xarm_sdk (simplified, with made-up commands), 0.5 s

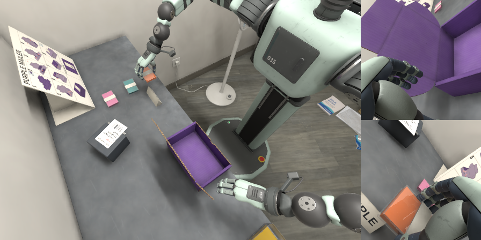R 455 -401 900, 5 0 -100, 100 8 5, 53, tips 13 7 105, 18 73 106, 3 73 106, -11 73 102. L 464 217 935, 12 -17 -98, -57 80 -20, 75, tips 12 5 104, 18 -83 105, 3 -83 105, -11 -83 102. Base. Camera 651 198 1510, -27 -43 -86, -85 53 0
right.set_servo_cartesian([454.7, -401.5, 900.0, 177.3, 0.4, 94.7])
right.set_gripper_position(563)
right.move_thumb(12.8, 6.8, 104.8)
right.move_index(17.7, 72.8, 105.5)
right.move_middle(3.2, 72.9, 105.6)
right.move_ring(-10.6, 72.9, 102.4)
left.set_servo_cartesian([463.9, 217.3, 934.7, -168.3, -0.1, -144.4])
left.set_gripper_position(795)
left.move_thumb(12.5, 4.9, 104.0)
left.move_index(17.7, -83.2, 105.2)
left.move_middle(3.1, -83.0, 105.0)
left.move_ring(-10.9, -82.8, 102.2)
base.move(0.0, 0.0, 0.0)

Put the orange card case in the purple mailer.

right.set_servo_cartesian([454.8, -233.8, 902.8, 177.4, 0.1, 95.5])
right.set_gripper_position(408)
right.move_thumb(13.0, 21.2, 103.6)
right.move_index(17.6, 65.5, 105.5)
right.move_middle(3.2, 68.2, 105.1)
right.move_ring(-10.4, 70.8, 102.4)
left.set_servo_cartesian([463.9, 217.4, 934.8, -168.3, -0.2, -144.4])
left.set_gripper_position(790)
left.move_index(17.7, -83.1, 105.2)
left.move_middle(3.2, -83.0, 104.9)
left.move_ring(-10.8, -82.2, 102.1)
base.move(-0.1, 0.0, 0.0)
